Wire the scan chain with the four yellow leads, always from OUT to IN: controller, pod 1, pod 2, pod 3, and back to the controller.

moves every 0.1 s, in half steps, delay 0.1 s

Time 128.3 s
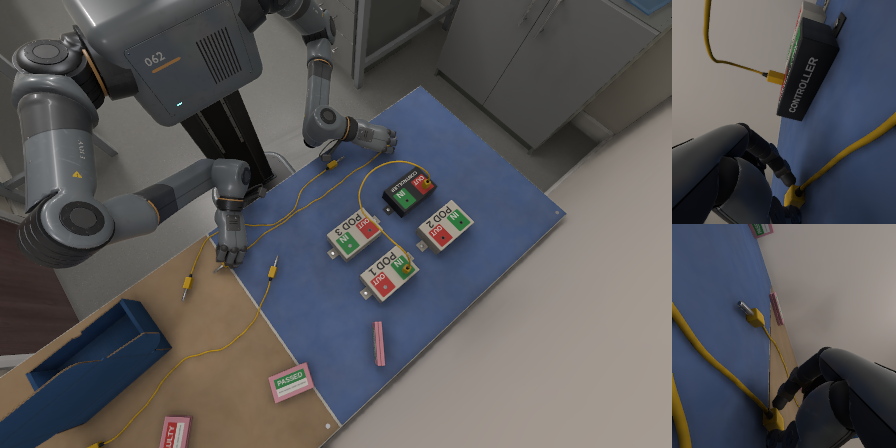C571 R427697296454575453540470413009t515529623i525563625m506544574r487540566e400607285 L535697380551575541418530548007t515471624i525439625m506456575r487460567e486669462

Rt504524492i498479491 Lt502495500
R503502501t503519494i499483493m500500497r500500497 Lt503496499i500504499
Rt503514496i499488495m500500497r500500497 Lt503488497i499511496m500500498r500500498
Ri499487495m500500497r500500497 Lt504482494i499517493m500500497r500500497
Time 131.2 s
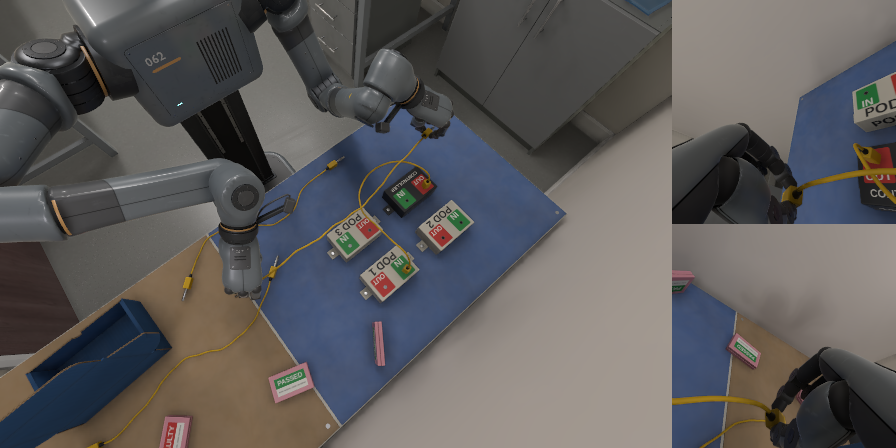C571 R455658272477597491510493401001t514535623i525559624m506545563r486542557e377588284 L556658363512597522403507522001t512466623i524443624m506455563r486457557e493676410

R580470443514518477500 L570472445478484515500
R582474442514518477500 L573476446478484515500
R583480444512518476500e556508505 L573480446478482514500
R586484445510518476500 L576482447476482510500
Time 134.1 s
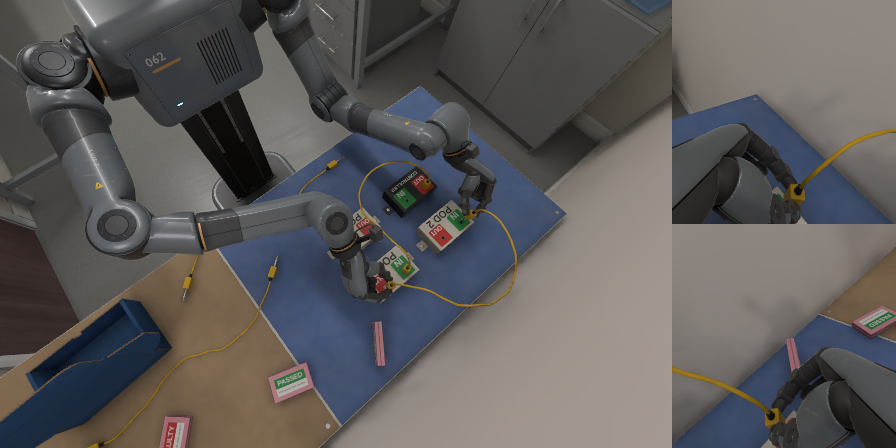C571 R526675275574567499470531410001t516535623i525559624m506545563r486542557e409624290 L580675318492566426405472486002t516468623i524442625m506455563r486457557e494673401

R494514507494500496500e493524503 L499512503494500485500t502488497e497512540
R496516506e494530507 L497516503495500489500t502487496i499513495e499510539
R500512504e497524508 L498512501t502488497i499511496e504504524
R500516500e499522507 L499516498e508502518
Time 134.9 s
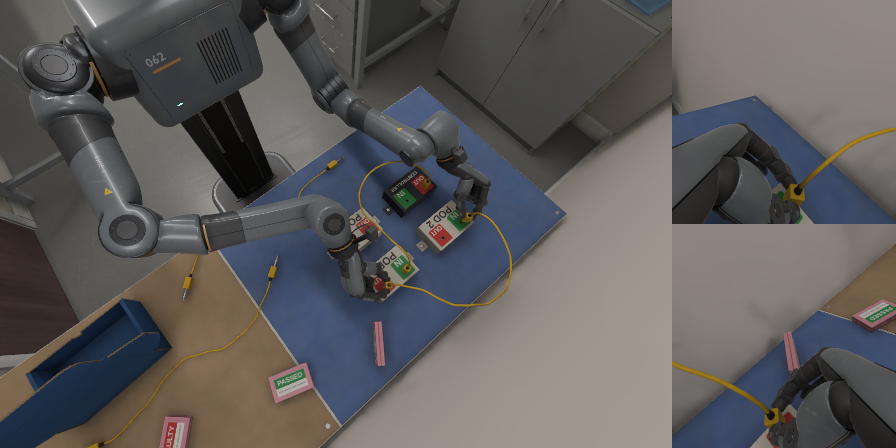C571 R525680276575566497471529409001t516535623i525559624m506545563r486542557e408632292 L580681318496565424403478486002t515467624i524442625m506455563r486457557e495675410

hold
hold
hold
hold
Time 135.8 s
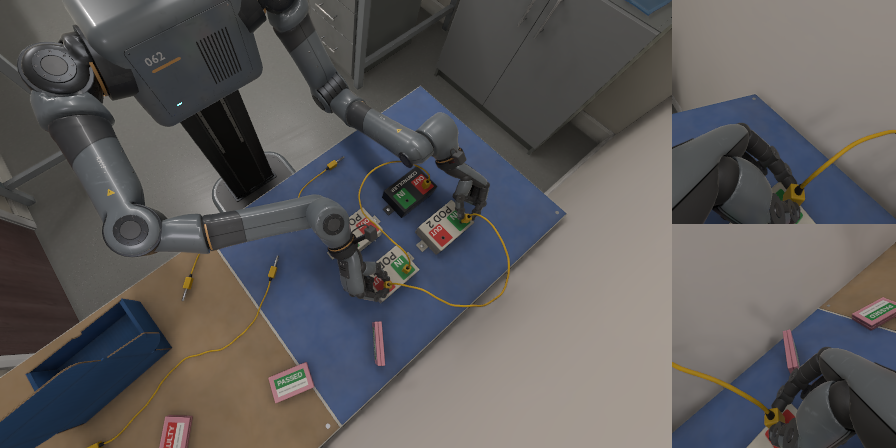C571 R525681276576565497471529409001t516535623i525559624m506545563r486542556e408635294 L579682318496564424403479487002t516467624i524442625m506455563r486457557e495675410

R502514499e500522511 L502514499t502482494i499517493
R502514499e500520511 L502516499t503480493i499520491
R503514501e500518511 L501516497t503478492i498522490
R503516501e500520511 L502516499t504475490i498524488
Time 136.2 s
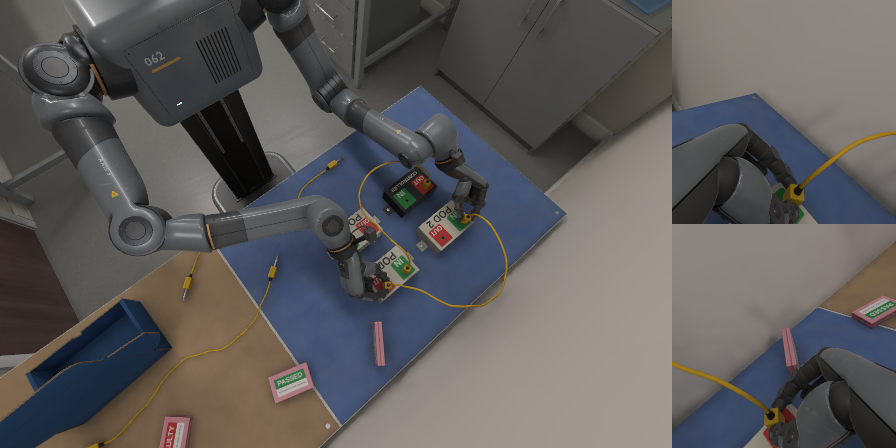C571 R525682276576565497471529409001t516535623i525559624m506545563r486542556e408639296 L580683318496564424403479487001t515467623i524443625m506455563r486457557e494675410

R502520499e500520511 L502516499
R500528500e498522512 L502522499
R501534502e499524513 L502526499t505476491
R501540502e500526515 L499534498
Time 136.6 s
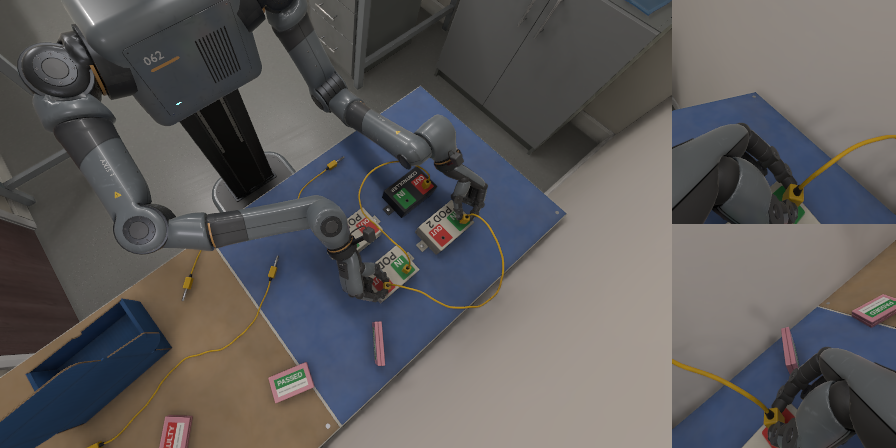C571 R525683276576565496471529409001t517534623i525558623m506545563r486542556e407642297 L579684318497564423403479487001t514466623i524443625m506455563r486457557e494675411

R500542500e500526515 L497540499
R500538500t503524491e500524515 L496544500
R501532502e499520513 L496540500
hold
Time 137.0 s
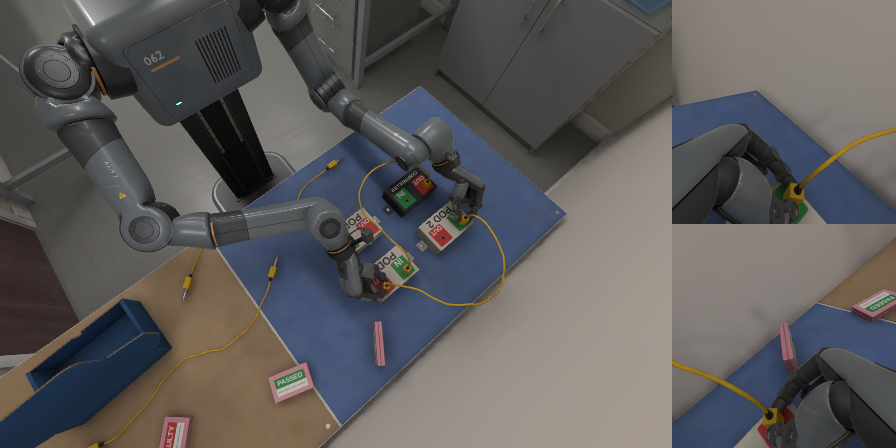C571 R525686276577564496471529409002t518533623i525558623m506545563r486542557e407647300 L579686319497563423403480487001t515466623i524442625m506455563r486457557e493676411

hold
hold
hold
hold
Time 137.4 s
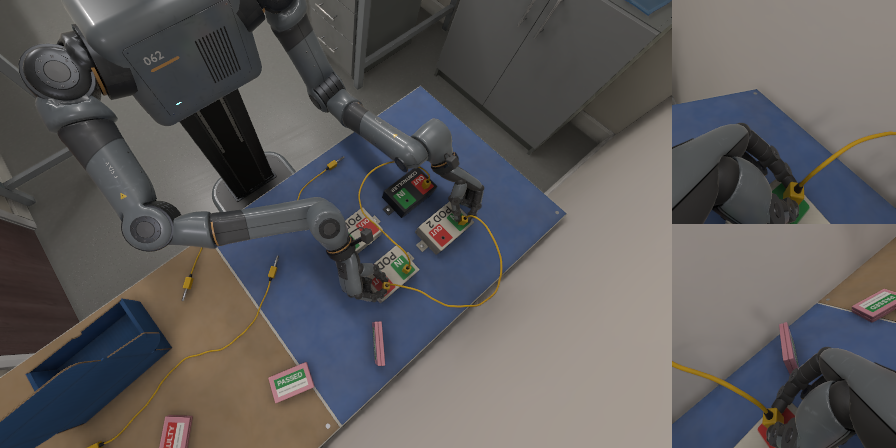C571 R525686276577564496472529409002t518533623i525558623m506545563r486542557e407647300 L579687319498563423403480487001t515465623i525441625m506455563r486457557e493676411

hold
R500510500 L502510499
R502494499 L506494498
R502492499 L504492500503500501500
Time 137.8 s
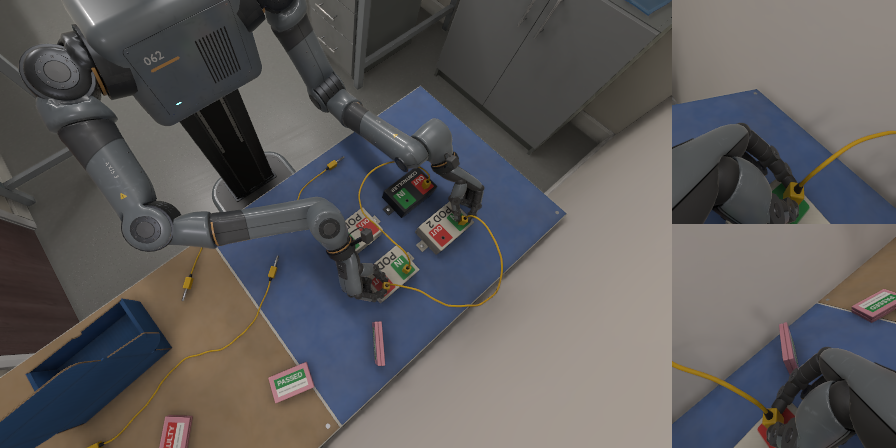C571 R525686276576564496471529409002t517533623i525558623m506545563r486542556e407647300 L579687319497564423403479487001t515465623i525442625m506455563r486457557e493676411

L503494501
Lt506476490i498524488
hold
hold
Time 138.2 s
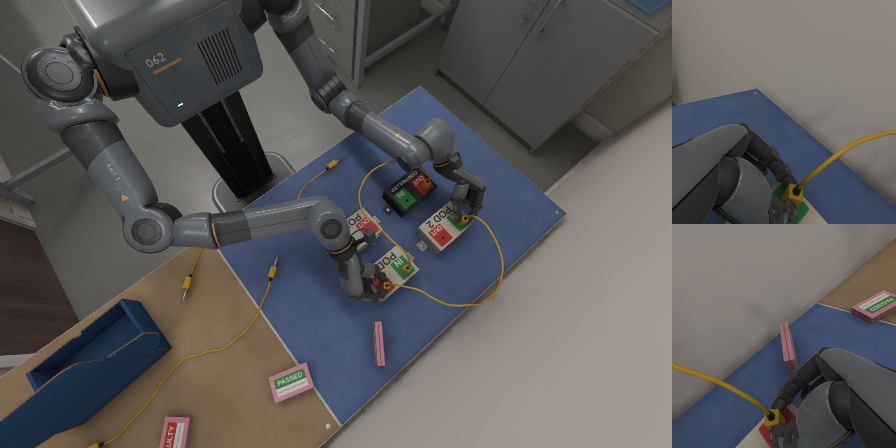C571 R525685276575566497471529409001t515534623i525558623m506545563r486542557e407647300 L579686318496565424403478486001t514466623i524442625m506455563r486457557e493676411

R498498501t505521492i498481491 Lt506477491i498523489
R498506501t502511497i499490497 L501502502t503489497i499511496
R498512501t500499500i500500501 L501508502t500501500i500499500
R498508501i500501500 L503504501
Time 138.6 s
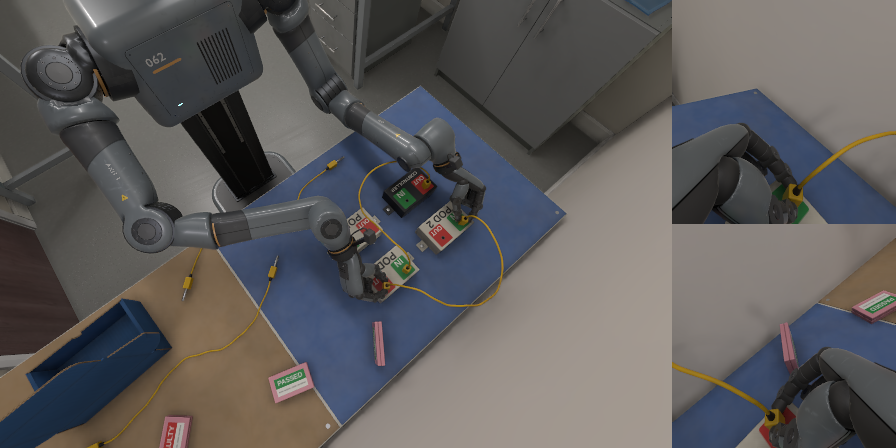C571 R525685276576565497471529409002t515533623i525559624m506545563r486542557e407647300 L579686318497564424403479486001t514466623i525442625m506455563r486457557e493676411

R498500501t500499500i500501500 L503498501502500499500t499501500i500499500
R491484499498494505500t500499499i500502499 L500484506507502497500t500501500i500499500
R478468500493486509500t500497500i500503500 L495468513512504493500t500502500i500497500
R461460501488478512500t501492500i501508500m500499505r500499504e458476466 L482456520517506489500t502508500i501492500m500501505r500502504
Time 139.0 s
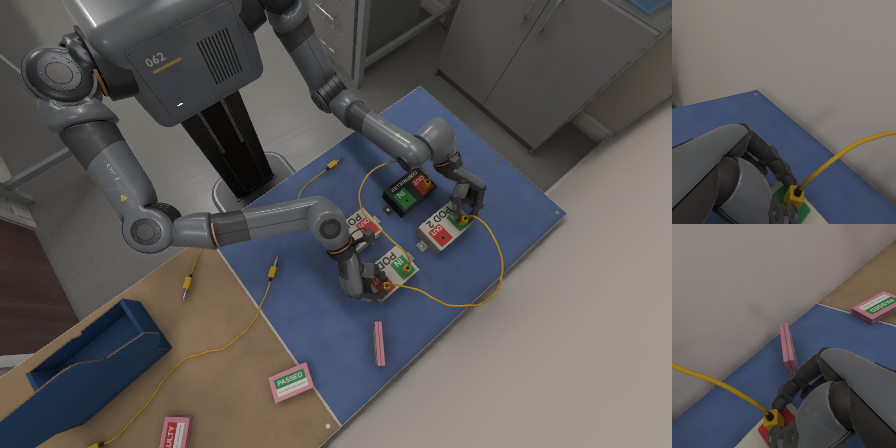C571 R524684276575566498472528408005t515531623i525561624m506545563r486542557e406647299 L580686319497566425403480486005t513469623i525440625m506455563r486457557e494676411

R446462501484472513500i500506501m500500506r500499505e443472461 L471456525522508486500i501492500m500502507r500503506
R435468501483470516500i500504501m500500506r500499505e431474464 L462462529525510487500t502505500m500501507r500502507
R429474501483472516500i500502501m500500506r500499505e426474468 L454466530525510487500m500500506r500501506
R425480503483472516500t501500500m500499505r500499505e424472473 L448472532525510487500t501500500m500499504r500500504
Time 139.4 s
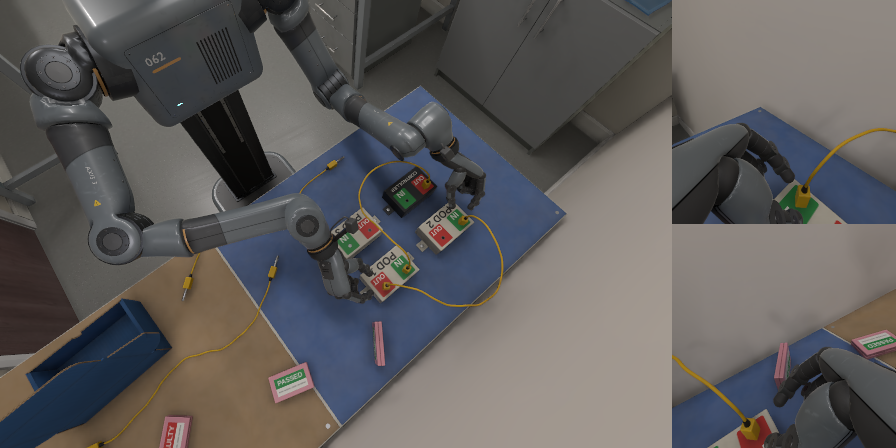C571 R513677276568574503488515402016t516524623i525568625m506545569r487541561e394642292 L574677325500577436401491490015t515476623i525432625m506457570r487460562e495675415

R424484503481472517500e419470477 L444476532524510486500m500499503
R424488503480472515500m500500502r500500502e420468483 L441482531524510486500
R424490503480472515500e419466488 L441486529525508487500m500500501
R423492502478474515500e422464493 L440488527525508487500
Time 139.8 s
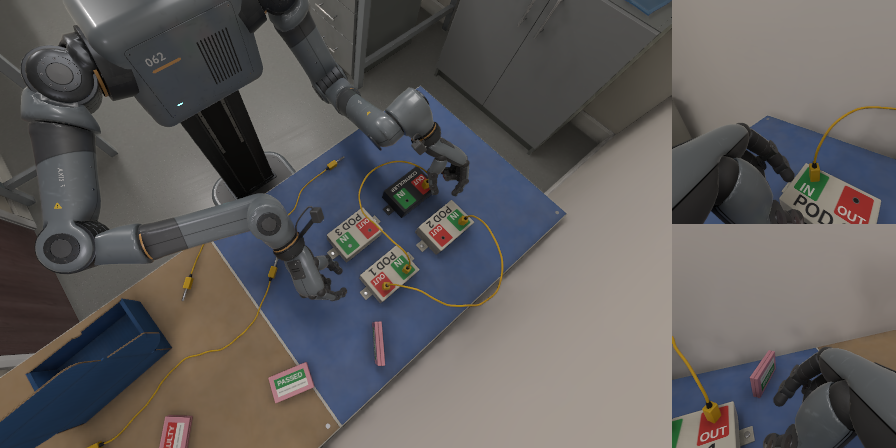C571 R497673277558581505507501400016t517523623i525569625m506544574r487540566e377635287 L563672332505587451400503496016t516476623i526431625m506456574r487460566e494677421

R424496503478474515500e421460498 L440490527525510487500
R422496504478474515500 L440492527525510487500
R422498504478474515500 L438496528525510487500e503498527
R422500506476476514500 L437496526525510487500
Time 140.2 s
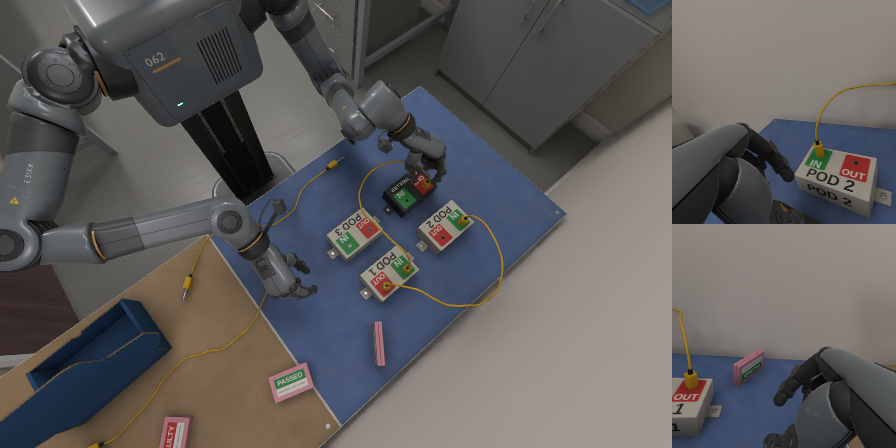C571 R479672278548588501527487405016t517524623i525569625m506544575r487540566e360627287 L550670339511594467401513504016t516476623i526431625m506456575r487460566e493677427

R422502506476476514500 L439498525525510487500
R424504505476478514500 L439500525525508487500
R424504505476478514500 L439504525525508487500
R422506506474480515500 L439504525525510487500
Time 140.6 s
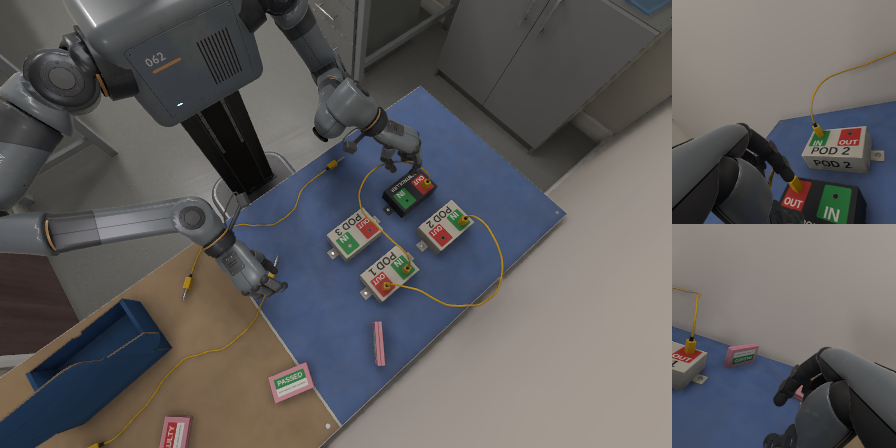C571 R462672279539592492546474415016t517524623i525569625m506544575r487540566e344618291 L537669345519597484403522514016t516476623i526431625m506456575r487460566e493677432

R422508506472480516500 L438506523525510487500e477508507
R423510508473480518500 L436510524525508487500e453518502
R422510506475482517500 L436512524525508487500e442518502
R421510507472484516500 L438512523525510487500e440516507
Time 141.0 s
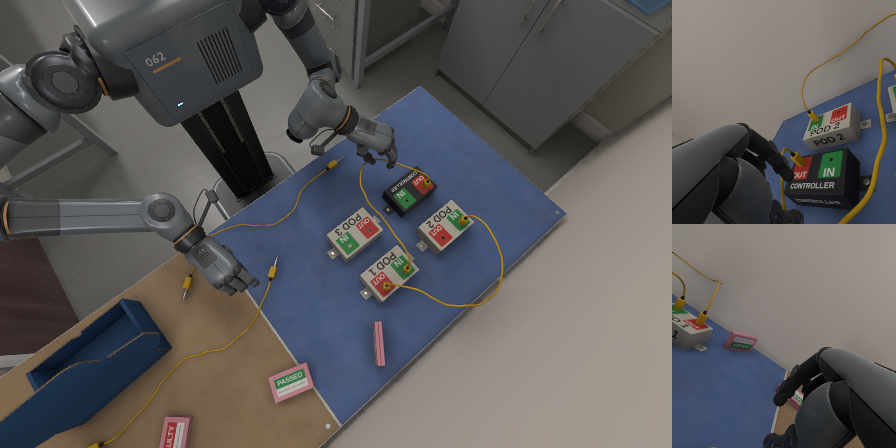C571 R445674280530593478561464430016t517524623i525569625m506544575r487540566e331608299 L524670351529596500407528525015t516476623i526431625m506456575r487460566e488678434

R421512509471484519500 L438514523525510487500e439514510
R424514510471486519500 L438518523524508486500e437512515
R426516509473488518500 L440522523524508486500e435506520
R425520507472490520500 L440526523527508487500e433502526
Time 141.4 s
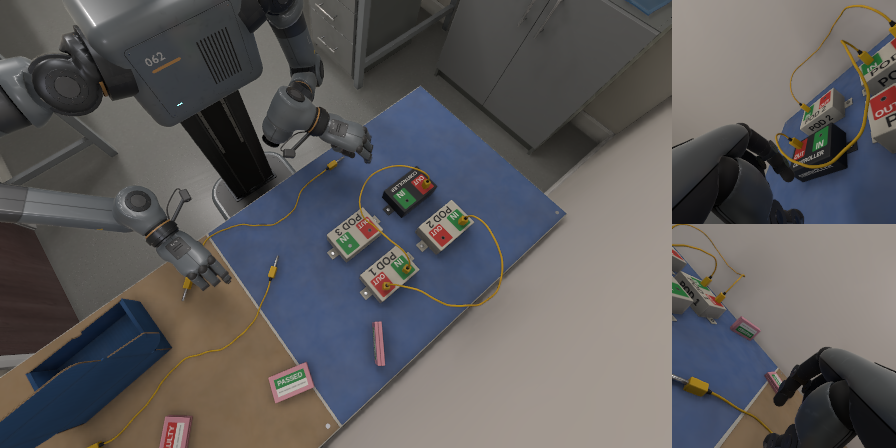C571 R428676281522590462574459446016t517524623i525569625m506544575r487540566e324596308 L511673357539591514413532536016t516476623i526431625m506456575r487460566e475681437

R425522507472490522500 L442530522527508487500e436498529
R428524510472492522500 L447534520525510487500e458494530
R437524509472494522500 L455538516525510487500e468494528
R448526506475498523500 L466540512523508488500e469492524
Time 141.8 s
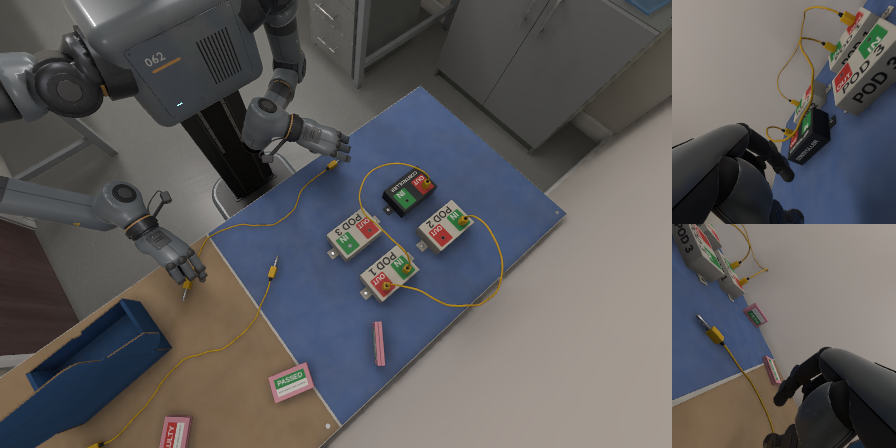C571 R412680282512582445583461460016t517524623i525569625m506544575r487540566e321589313 L499679362550582528419533548016t516476623i526431625m506456575r487460566e463681443

R458526504479500522500 L476538505520506490500e478494515
R473526503483500516500 L486532504514504492500
R486524504489500511500 L494524502509504496500
L500512500504502498500
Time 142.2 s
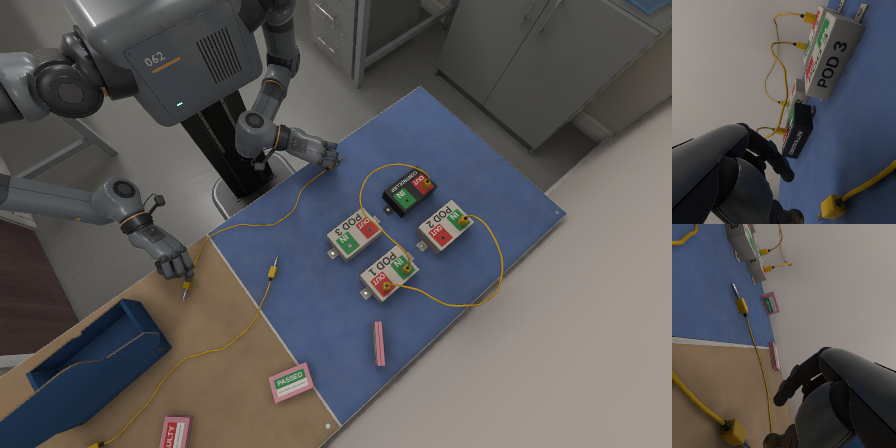C571 R403685283502573432589467467016t517524623i525569625m506544575r487540566e321592312 L494686364558573537424532557016t516476623i526431625m506456575r487460566e459679446

hold
R500500500
L500500500
R500502500
R502508499 L500508500
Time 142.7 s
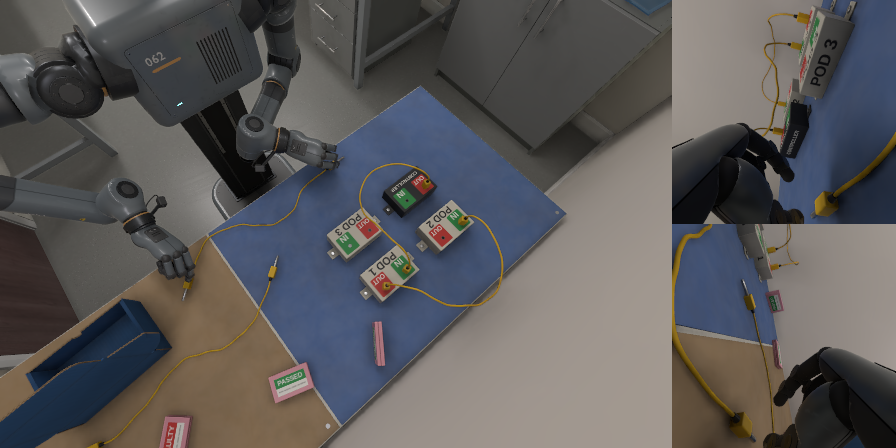C571 R402687283500572430589469468016t517524623i525569625m506544575r487540566e321594312 L494688364559572537425531558016t516476623i526431625m506456575r487460566e459679447

R503516497 L500516500500502500500
R503524497500502500500 L500522500e488496512
R503528497500504500500 L501528502500502500500e473494513
R502528499 L501526502500502500500e479494513
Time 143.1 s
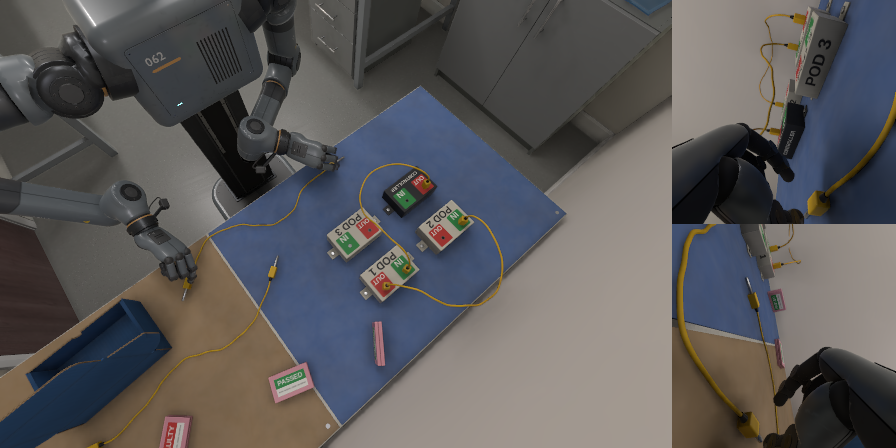C571 R402690283500572430589469467016t517524623i525569625m506544575r487540566e321598310 L494691364559572537425531559016t516476623i526431625m506456575r487460566e458679448

R500524500500502500500 L500522500500502500500
R501518502500502500500 L500518500500502500500
R502512499 L501512502
R500506500 L500506500
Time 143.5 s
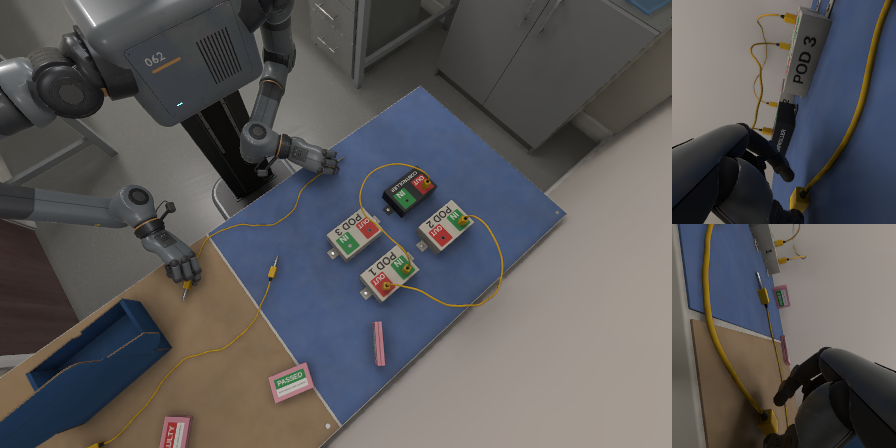C571 R403696282498572430589469466016t517524623i525569625m506544575r487540566e321605309 L494696364560572536426531560016t516476623i526431625m506456575r487460566e456678450

R500502500
Rt500500501
Lt501501501
Rt501501501i500496500 Lt502499501i500503500
R499504498t501507500i500494500 L501504502t501493500i499509500
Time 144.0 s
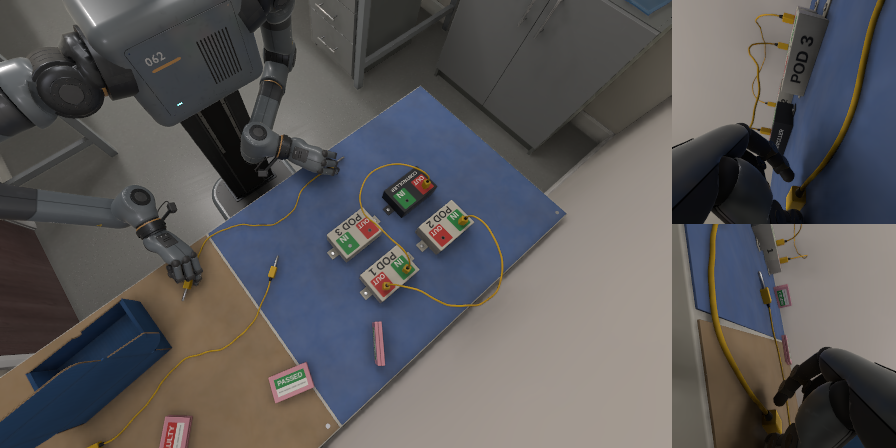C571 R403696283498572430589469466015t516524624i525569625m506544575r487540566e321605309 L494696364560572536426531560015t516476623i526431625m506456575r487460566e456678450

R499506498t501506500i500494500 L503506501t501497499i500503499
R501506497t501506500i500494500 L503508501t502488498i499510497m500500498r500500499
R502506499t501505500i499495500 L504506500t503480494i499517493m500500497r500500497
Rt502503499i500496499 Lt504475491i498522490m500500497
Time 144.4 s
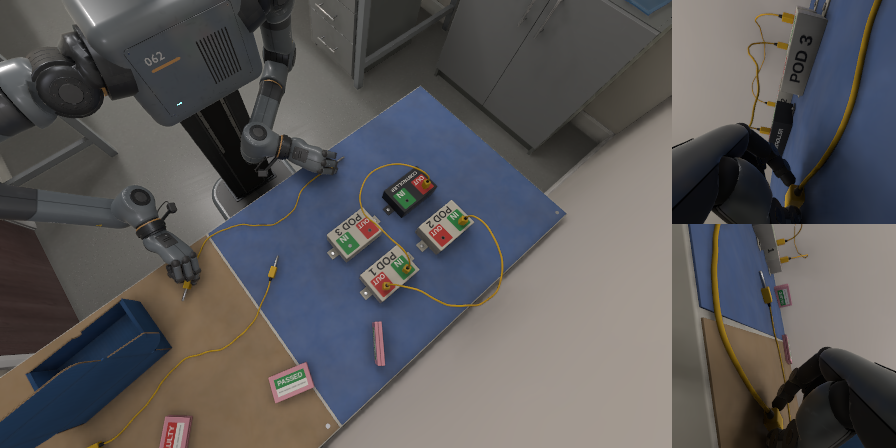C571 R402696283498572430589469465006t515530624i525561625m506544575r487540566e321605309 L494697364560572536426531560003t516468623i525440623m506456574r487460566e456678450

Rt503512497i499489496m500500498r500500499 L502502499t504478492m500500497r500500497
Rt503514496i499487495m500500497r500500497 Lt504486496i499513495m500500497r500500497
Rt503517495i499485494m500500497 Lt504494499i500506499m500500497r500500497
R502498499t504518494i499484493m500500497r500500497 L500498500m500500497r500500497
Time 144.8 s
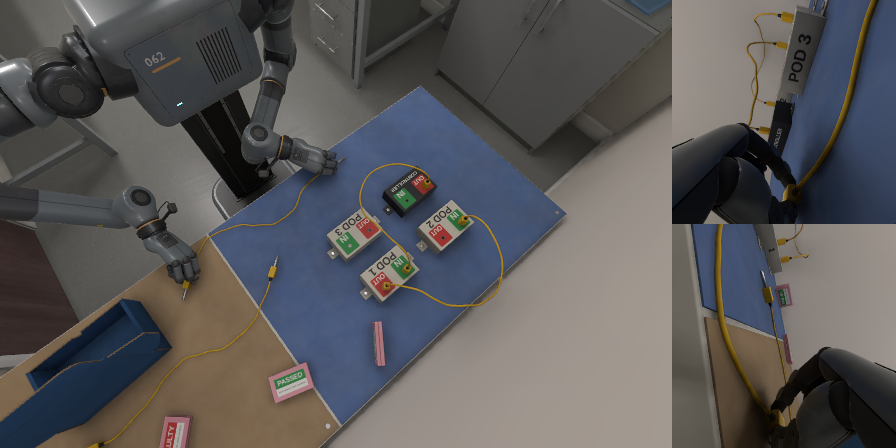C571 R402697283498572430589469465002t515532623i524558624m506544573r487540565e321605309 L494697364560572536426531560001t514466622i525442623m506456570r487460562e456678450

R502492499t504520493i498481492m500500497r500500497 L500494500t504490497i499509497m500500497r500500497
R502478499t505517495i499484493m500500497r500500497 L502478499t503491497i499508497m500500497
R500462500t504510497i499489496m500500497r500500497 L500462500t502490498i499509497m500500497r500499498
R500452500m500500497r500500497 L500452500m500500497
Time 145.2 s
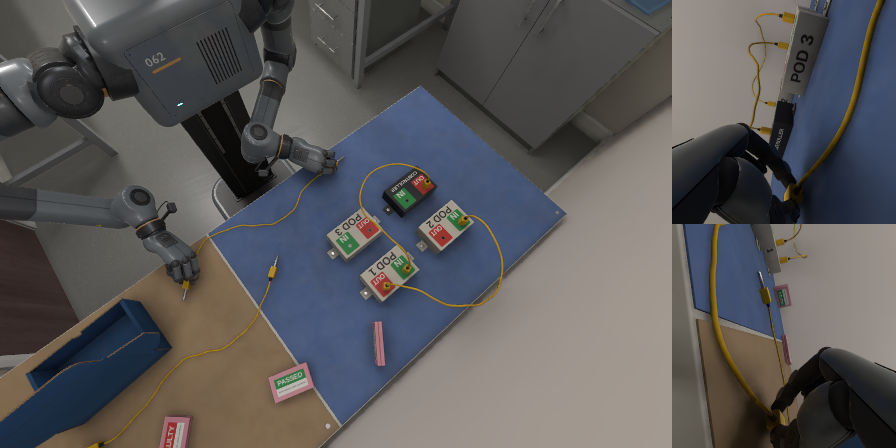C571 R403695282498572430589469466001t513534623i524558624m506544569r487540561e321604309 L494695364560572536426531560002t516467623i525441624m506456566r487460558e456678450

R500454500m500500497 L501454502m500499498r500499499
R500470500m500500497r500501498 L501470502
Lr500499499
hold
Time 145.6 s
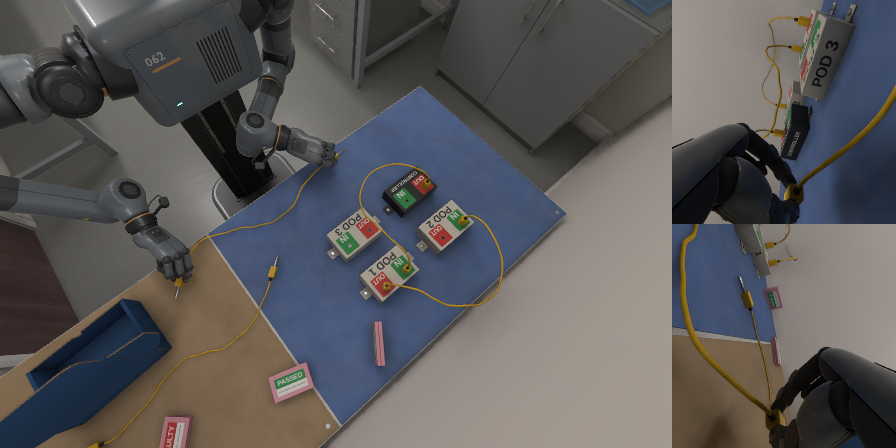C571 R403686282498572430589469466002t514533623i524558625m506544565r487541558e321595311 L494687365560572536426531560002t516466623i525441624m506455563r487458557e455678449

Rm500501499r500501499
R500498500 L500498500
R504482500506492498500 L501484497493496503500
R509466501510486498500 L502470495487492505500
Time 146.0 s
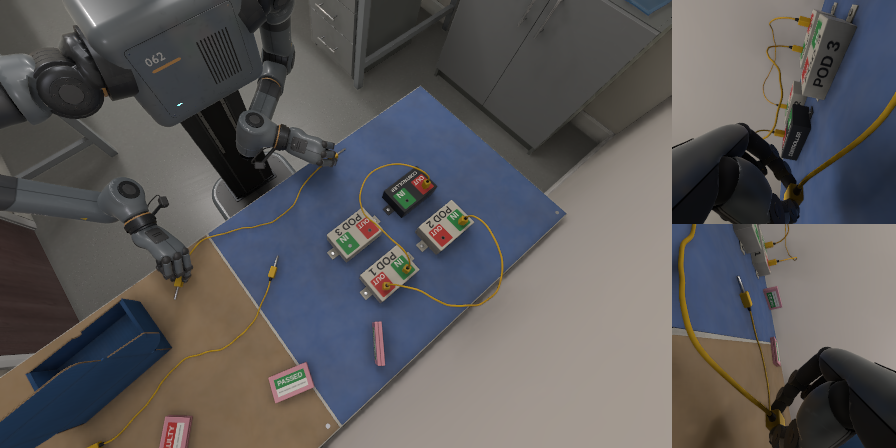C571 R403686282499572431589469466002t514533623i524558625m506545564r487542557e321594312 L494686364560572536426532560002t516466623i525441624m506455563r486458556e455678449

R509466501511486500500 L505468496486492504500
R508472499509488501500 L507474497488492503500
R509474496508488499500e519446514 L509478496488492503500
R512474497508488499500e533440506 L511478495489494505500
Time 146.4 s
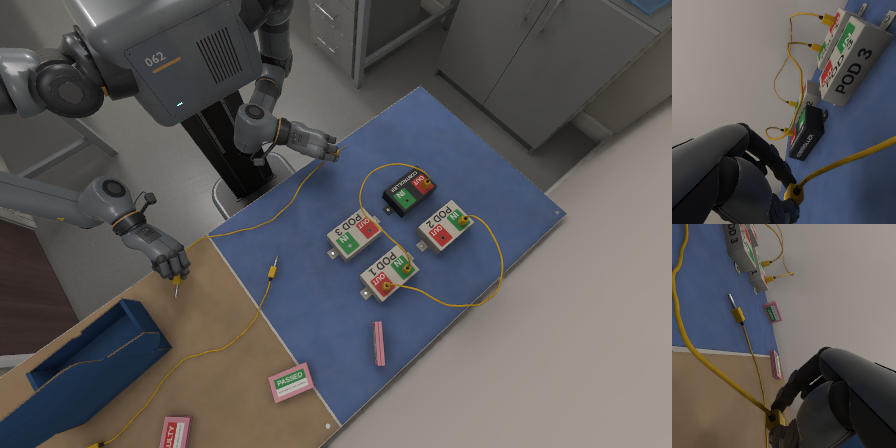C571 R405679282506577436592471473002t514533623i524558625m506545564r487542557e322582316 L495680363555577532422535551002t516466623i525441624m506455563r486458556e453679445

R514478503511488500500r500501500e539440505 L511478495489494505500
R532466504514484498500e540436514 L521468489483490505500
R550452505520476501500 L534456477476486505500
R563448506525474503500t504512497 L543452469473484509500
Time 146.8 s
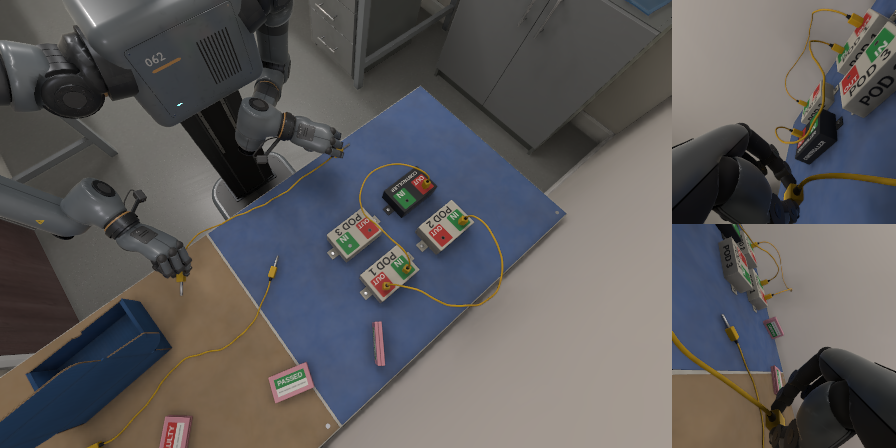C571 R410673284513583445594472481002t514533623i524558625m506545564r486543557e329569319 L499674361550582526417537542002t515466623i525441624m506455563r486458556e452680441

R570452506528474504500t504513496i499487495 L548454465472482510500e512510424
R553464502523482503500t505516495i499485494e458544502 L538466471477486507500i499510497r500499500e528508441
R534478499514490503500t505519494i499482492e451564492 L527478480484490504500e530504462
R527488502510494502500t505516495i499485494e463564485 L518486486490494502500e525504477
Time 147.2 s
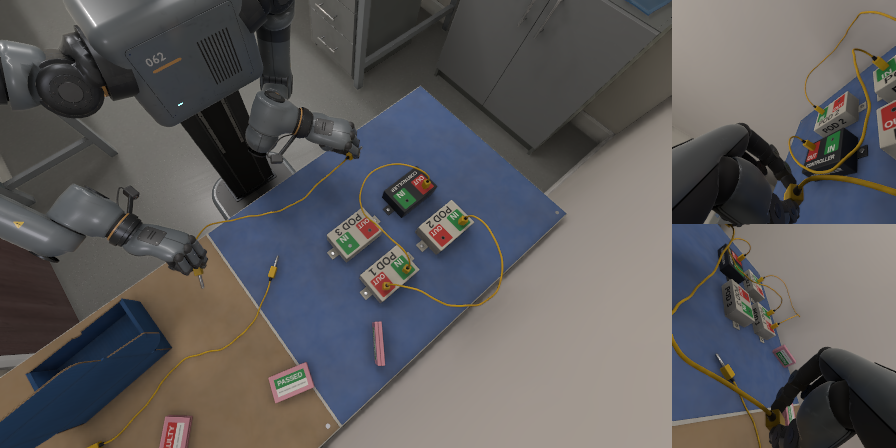C571 R422664284518591462597478492002t514533623i524558624m506545564r486543557e327568323 L507666354542589516411538526002t515467623i525441624m506455563r486457556e454682426

R527490508510492502500t504511497i499489496m500500499r500500499e479552481 L517488489490494502500e524502479
R528490506510492504500e492536480 L517490489490494502500e522502480
R528490506510492502500 L519490488490494502500e522502480
R539486505515490505500 L527486482486492504500e533500471
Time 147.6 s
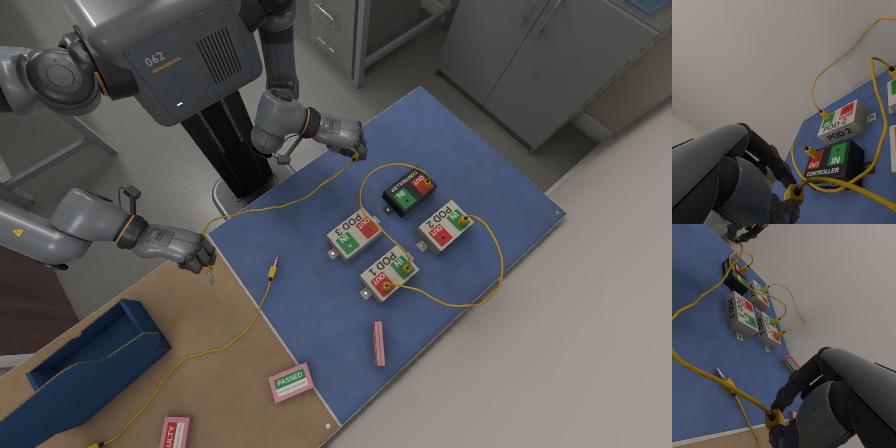C571 R428663286517594470598481496002t515533623i524558625m506545563r486543556e321580319 L511663351540591511409538519002t515467623i525441624m506455563r486457556e459683421

R561478505525486507500 L542478470478488505500e544496456
R579476508531486511500 L553476461473484507500e537492443
R586478508533490512500 L558478457472482510500e537488443
R586480508534494514500 L558480457472482510500t503488496i499512495e541486448
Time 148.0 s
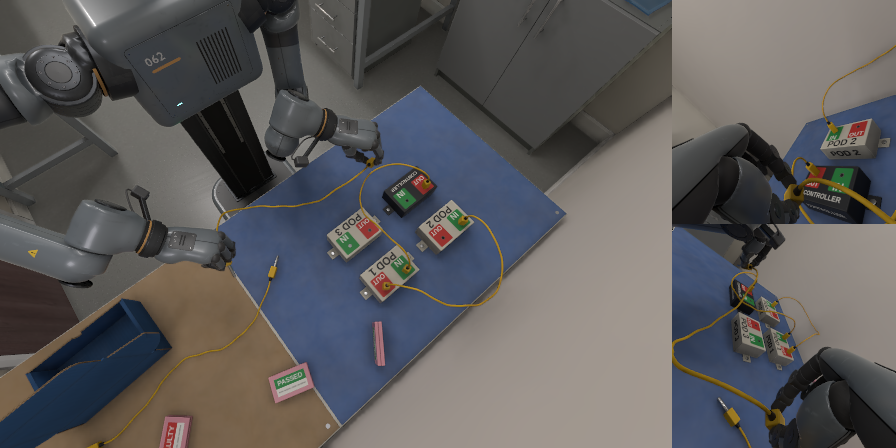C571 R443658288511599492599489502002t515533623i524558625m506545563r486543556e330592302 L521659343534594498406534501002t515467623i525441624m506455563r486457556e469681409

R583484511534498514500 L557484459471484508500t503485495i499514494e548486459
R583486513532504515500 L557486461471484508500t504483494i499516493e543486463
R583490513532508515500 L559488460471482508500t504480493i498518492e527484461
R583494511531512513500 L559492458471482508500t505478491i498520490e514482460
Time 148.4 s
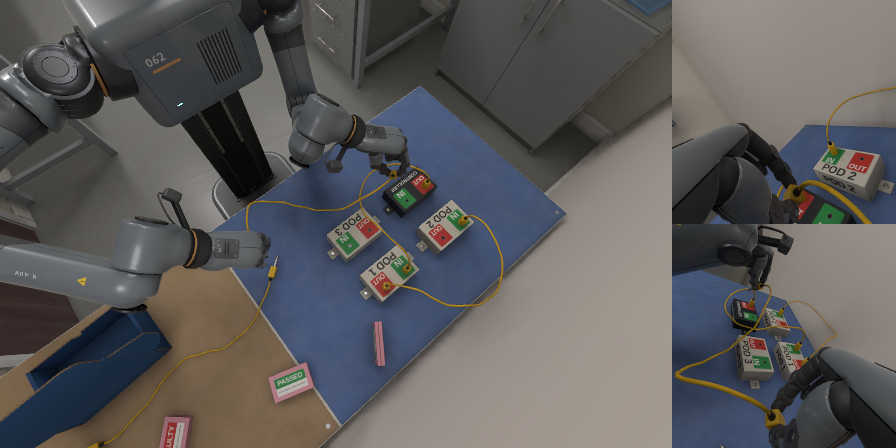C571 R459655291501599514600499500002t515533623i524558625m506545563r486543556e344600290 L532656335529594484405527484001t515466623i525442624m506455563r486457556e476679402

R581500512531514511500e588512468 L556498457471484508500t505477491i498522490e522484469
R579502513530516509500e589468479 L554500458471484508500e532484478
R579504513527520508500t504514496i499486494r500500501e587432490 L557504459471482508500t507478492e525484477
R577506509525524507500t504517494i499482492m500500501e586426499 L557508459471484508500e519484477
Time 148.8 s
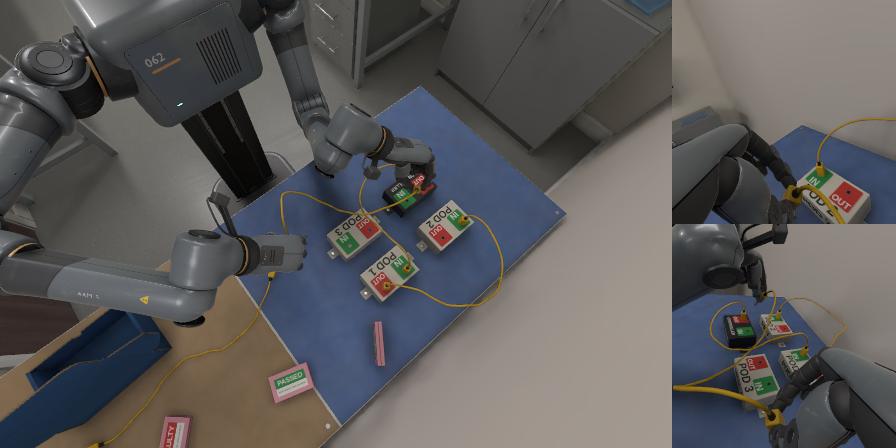C571 R476655294495593537599509490002t515533623i524558625m506545563r486543556e365601283 L544656324526591468407515467000t513465623i524442624m506455563r486457556e481675395

R576514510524526505500t504520493i498480491e584444504 L554514458471484508500e530486488
R575520508523528503500t505522492i498478490e581464508 L552522459471482508500e543486499
R573530509524528501500t506524491i498476488e573484509 L551530462473482507500t508477491i498521489e544488508
R569538510524530501500e567498509 L548538465471482508500e541490511
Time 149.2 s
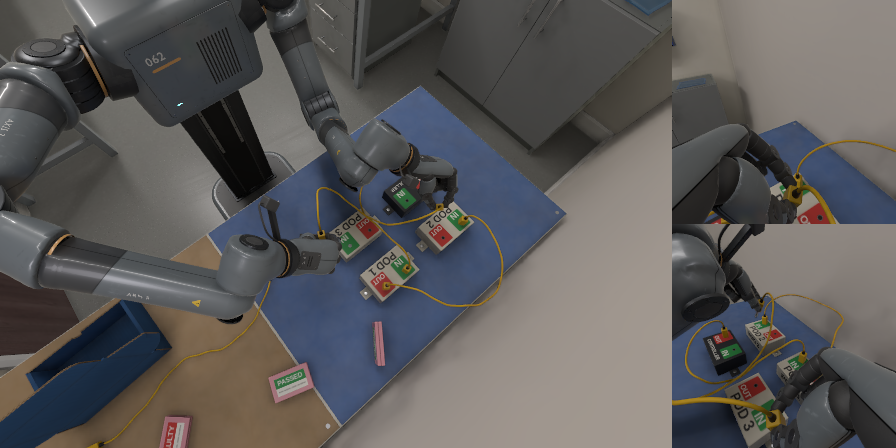C571 R494659297501583556594518472001t513534623i524557624m506545564r486543557e387588284 L558660314526583451412499452000t513466623i524442624m506455563r486457556e490671392

R558548509522530500500e554512506 L542546470471484508500e534494519
R544552508521530498500t508524491e538524502 L529550477471484508500e525498524
R526554505521528498500e521530498 L518550486473484507500e515504526
R512548504516524498500e507528497 L508542492478488505500t509479492i498520491e508506525
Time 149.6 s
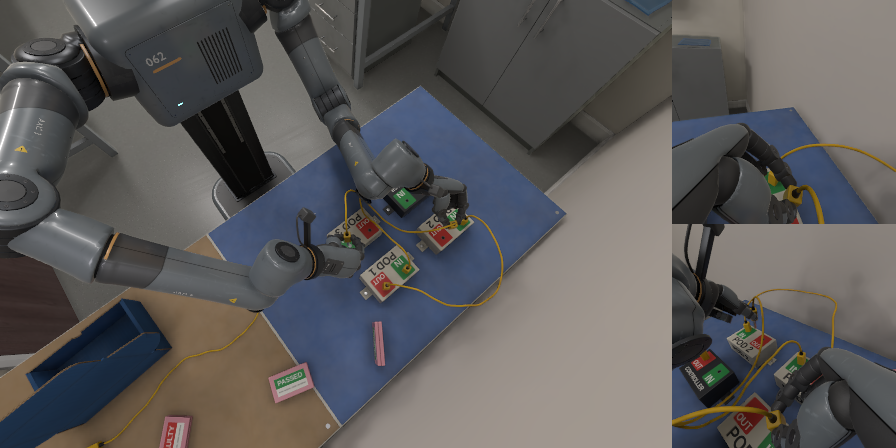C571 R504668299512574566588524458001t512534623i524557624m506545564r486543557e396590285 L564669308527575440419485444000t513465623i524442624m506455563r486457556e495670395

R503538501510518498500 L501534497484492504500t508486496i499513495e507506521
R499524503506512498500t508523491i498478489 L500522500491494504500t508491498i499508497e504504514
R499512503t508515496i499485494m500500499r500500499
Rt507510497i499490496 Lt504490497
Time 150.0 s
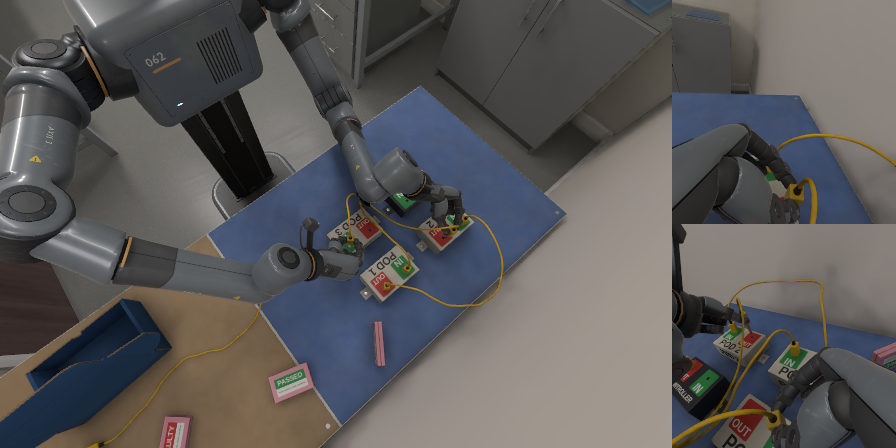C571 R505675300520569569582526450001t513534623i524557624m506545564r486543557e397595284 L565675308529569434423476441002t517467623i525441624m506455563r486457556e497671399

R500500500
hold
hold
hold
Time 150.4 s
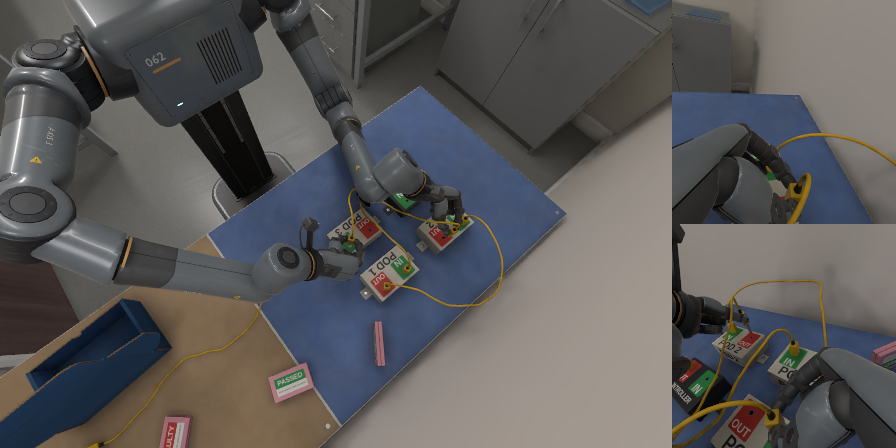C571 R506675299521569569582526450002t516532623i524558625m506545563r486543556e396596284 L565675308529569434423476441002t518467623i525441624m506455563r486457556e497671399

hold
Lt500489497i499510497
hold
R500502500 L498502501501500497500
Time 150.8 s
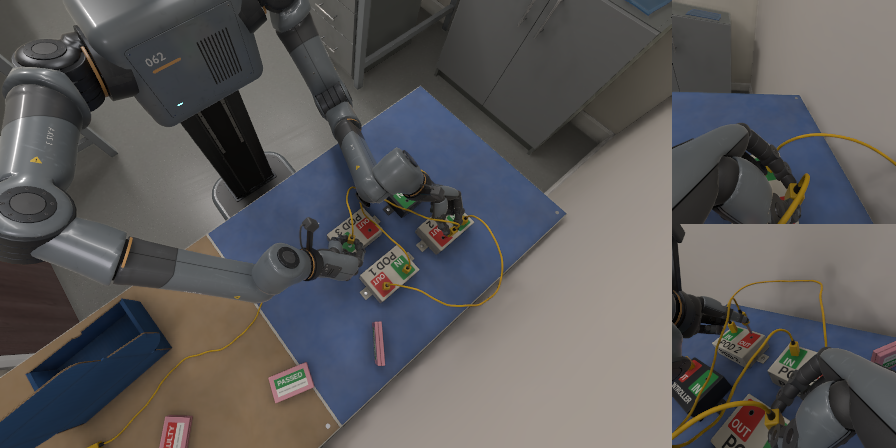C571 R506675300521569569582526450002t516533623i524558625m506545563r486543556e396596284 L565675308529569434423476441002t516467623i525441624m506455563r486457556e497671399

R498508501501500493500 L497506503505500491500
R498514501501500491500e484526493 L495512504508500488500
R498516501500500494500e492516497 L496512502t503488497i499511496
R500514500t502512497e504508500 L498512501
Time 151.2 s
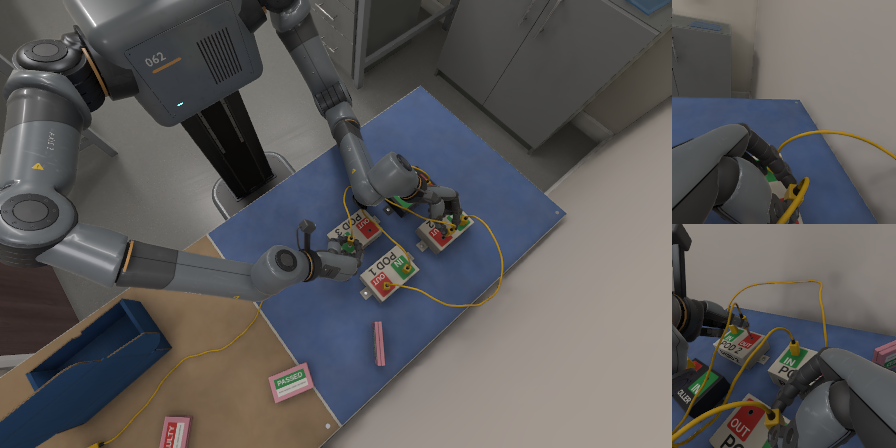C571 R506677299523568569583523450002t516532623i524558625m506545563r486543556e395599283 L564677308533570437422483440002t515466623i525441625m506455563r486457556e496672401

R501516502e504508500 L502516504
R500514500e504510500 L501516502
R500510500e500506500
Re500500500 L500504500
